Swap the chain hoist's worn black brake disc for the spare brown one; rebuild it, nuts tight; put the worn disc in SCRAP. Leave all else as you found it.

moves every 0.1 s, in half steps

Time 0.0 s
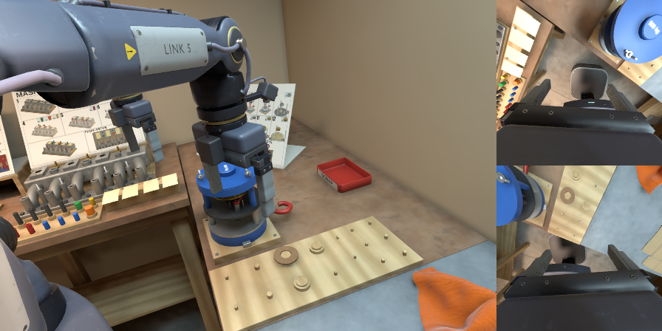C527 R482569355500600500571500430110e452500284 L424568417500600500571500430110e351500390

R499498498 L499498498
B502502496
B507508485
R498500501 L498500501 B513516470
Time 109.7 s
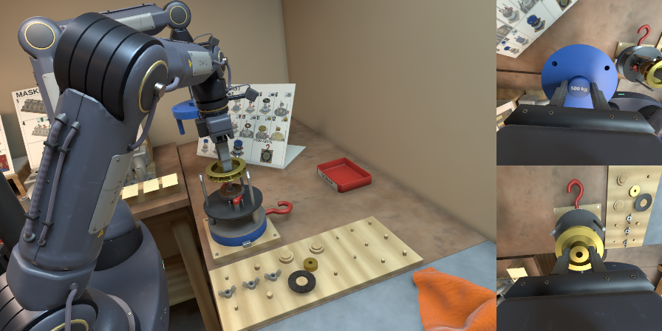C527 R469581413500600500529500404036e458510337 L448556474500600500529500404043e375500445

hold
hold
R498504497
R498514497
R498522497
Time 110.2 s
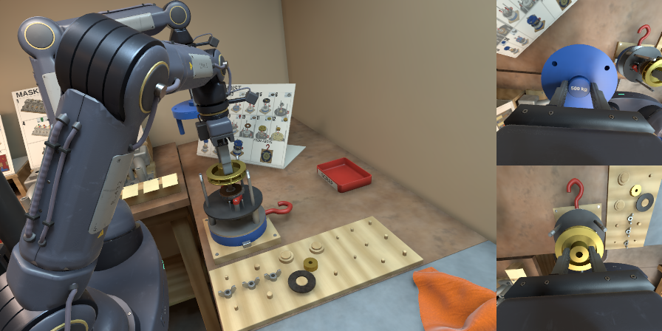C527 R469583413500600500529500404036e458510337 L448556474500600500529500404043e375500445

R498528497
R498528497
R499528498
R499524498
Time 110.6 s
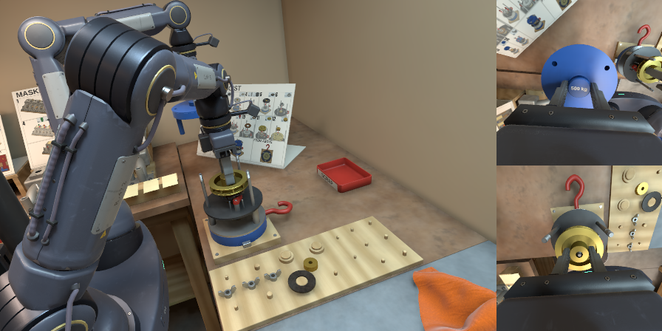C527 R469591413500600500529500404036e459511338 L448556474500600500529500404043e375500445

R498518497
R498506497
hold
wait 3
R499500498502500499510
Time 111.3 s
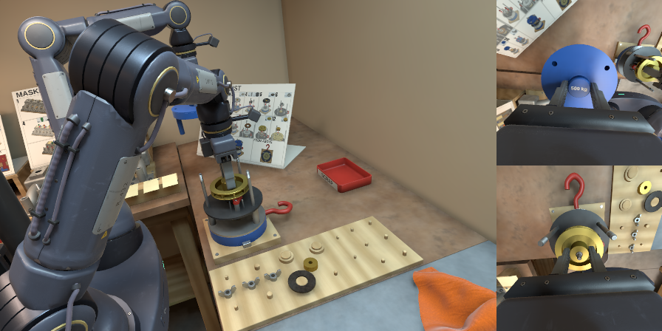C527 R469593413500600500529500404036e460511339 L448556474500600500529500404043e375500445

hold
hold
hold
R498490497
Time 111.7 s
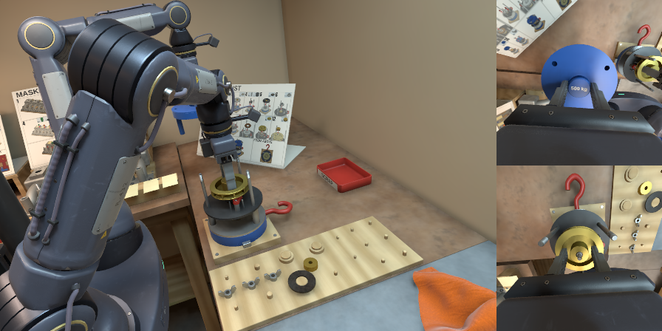C527 R469593413500600500529500404046e460511339 L448557474500600500529500404043e375500445

R498474497
R506452490500496500496
R516430480500488500500
R532430463500482500500
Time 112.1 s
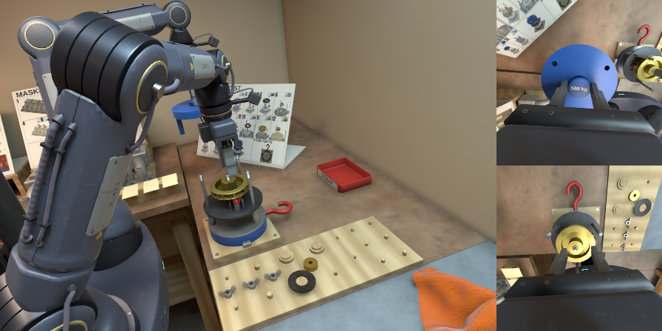C527 R472581411500600500535500406042e458509335 L448556474500600500529500404043e375500445

R552450446500478500500
R564476434500472500500e514504451
R570498428500470500500e518508451
R569516431500470500500e518510455
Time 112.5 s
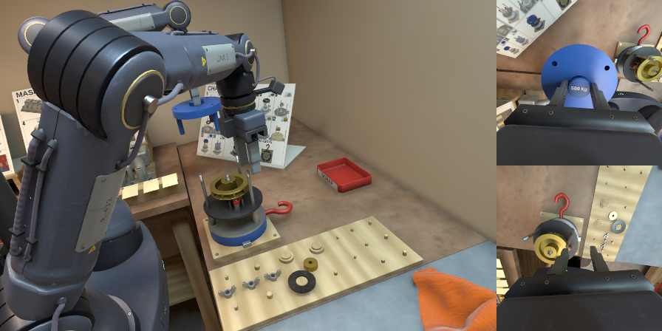C527 R487577397500600501554501416042e460509324 L448556474500600500529500404043e375500445

R566532433499468498500
R562544435499466498500
R558554440500466500500
R553562447500468500500
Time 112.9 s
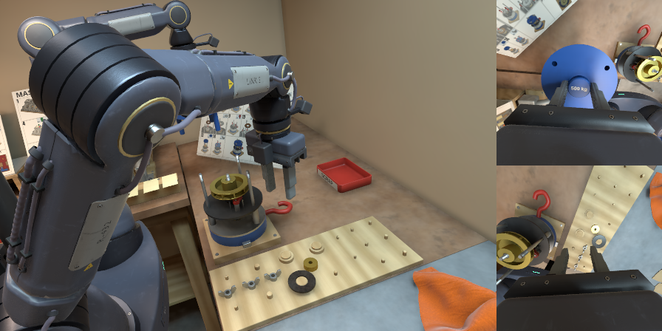C527 R500588384500600500573501432042e465512316 L448556474500600500529500404043e375500445

R547570453499470498500
R537580461499472498500
R530588467500474500500
R519594478500480500500
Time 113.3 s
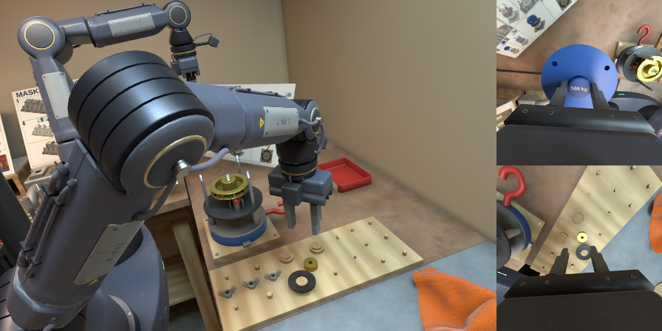C527 R509607376500600500586500448042e471518313 L448556474500600500529500404043e375500445

R509594488500486500500e539540501
R503578494500490500500
R501556497
R499530498
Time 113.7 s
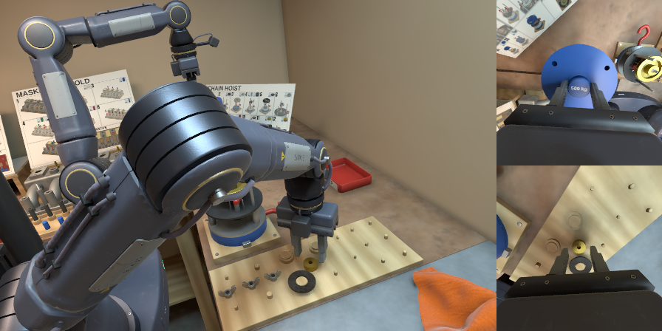C527 R510622375499600500589501454042e478526314 L448556474500600500529500404043e375500445

R497510499
hold
hold
R499498498
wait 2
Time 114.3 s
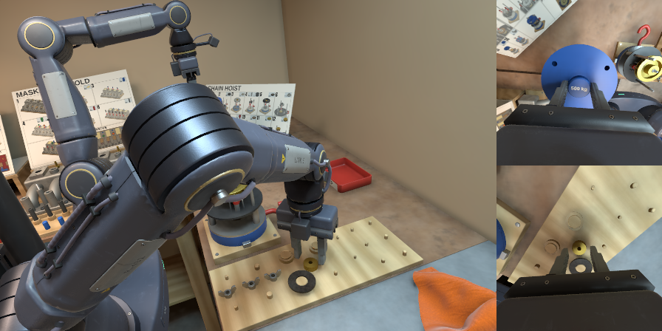C527 R510623375500600500588500453042e478526314 L448556474500600500529500404043e375500445

R499510498
R499520498
R499524498
R498522501501500497460
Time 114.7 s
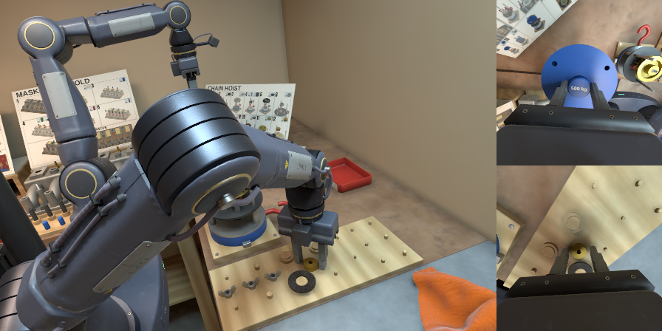C527 R510627375500600500588500453042e480528315 L448556474500600500529500404043e375500445

R497514499501500497460
R497502499500500500460
hold
R499498498
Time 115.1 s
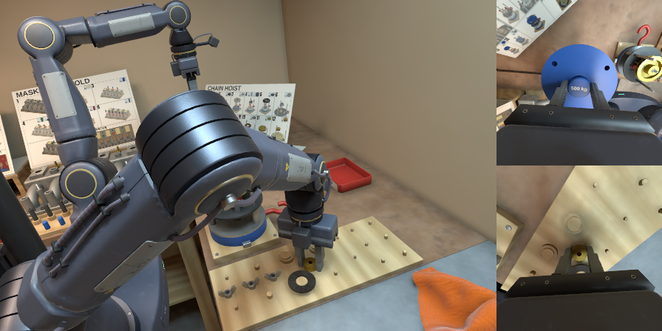C527 R510628375500600500588500453029e480528315 L448556474500600500529500404043e375500445

R499498498500500500471
R499496498
R499484498
R497464499500496500500
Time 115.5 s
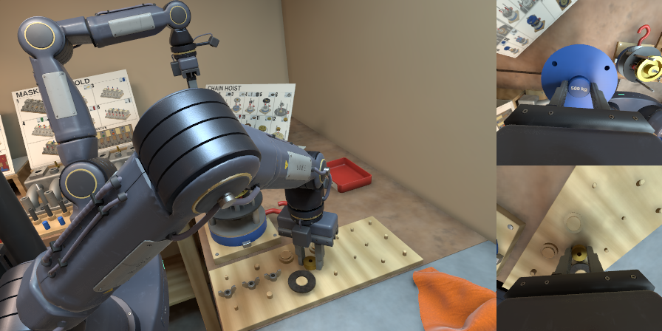C527 R510626375500600500589500454028e480528315 L448556474500600500529500404043e375500445

R493436504500480500500
R489416509500464500500
R483406514500452500500
R473406522500444500500e481482490
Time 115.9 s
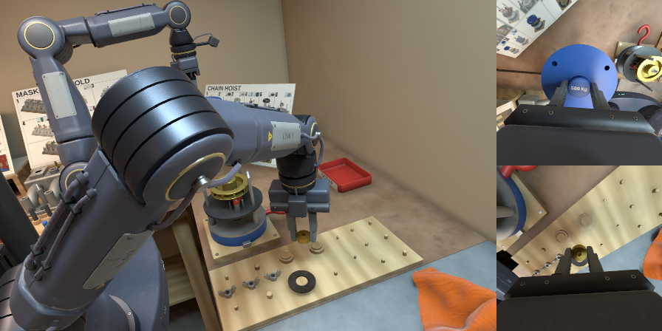C527 R507608378500600500598500481028e475522313 L448556474500600500529500404043e375500445

R466412529500436500500
R462416535500430500500
R455420542500424500500
R449426545500422500500
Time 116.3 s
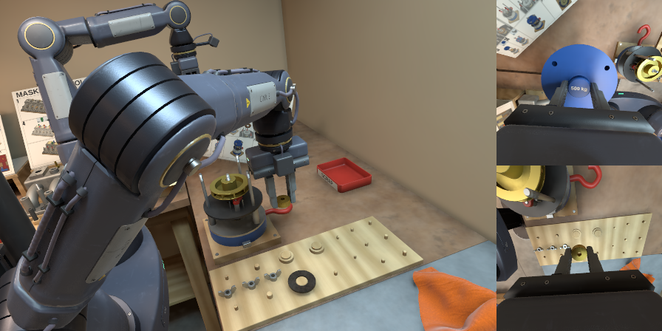C527 R498590386500600500594500535028e471519313 L448556474500600500529500404043e375500445

R447432548500422500500
R446440551500424500500
R437444556500422500500e508506539
R436454557500426500500
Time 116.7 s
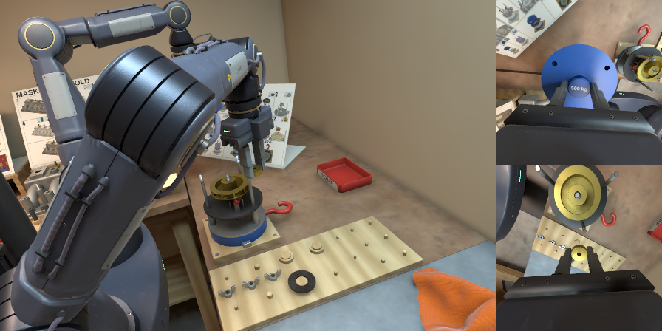C527 R485577398500600500559500581028e471518320 L448556474500600500529500404043e375500445

R433468561500430500500
R431484564500436500500
R439516555500446500500
R453544543500454500500
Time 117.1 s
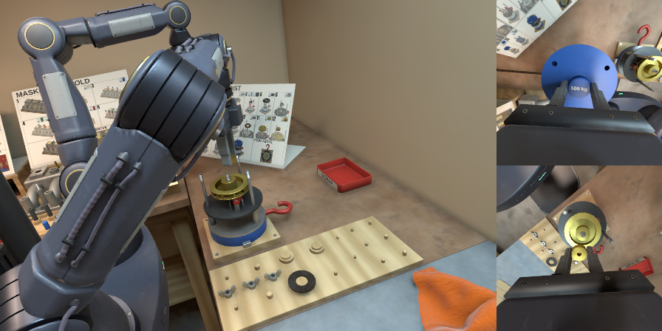C527 R472578411501600499516501599028e472520332 L448556474500600500529500404043e375500445

R471548526503468501500
R488536507503484501500
R496520497
hold
